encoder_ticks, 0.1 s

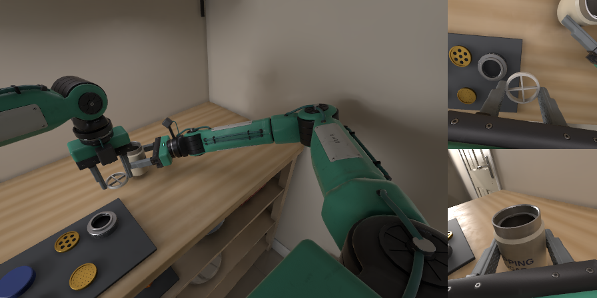R joints 82 52 -102 91 12 20 -112, 717 -162 64, 49 85 -19, 87 -50 0, 65. L joints 106 6 -97 83 106 -86 75, 573 -81 137, -1 0 -100, 0 -100 0, 51. Torso joints 560. Base. Camera 124 -57 504, 61 -50 -61, -63 -77 0
2983,2637,893,3084,2181,2277,774,65,3249,2120,940,2993,3257,1067,2905,51,560,0,0,2048

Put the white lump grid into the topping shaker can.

2980,2653,888,3152,2162,2278,770,55,3240,2067,942,2869,3253,1050,2838,41,560,0,0,2048
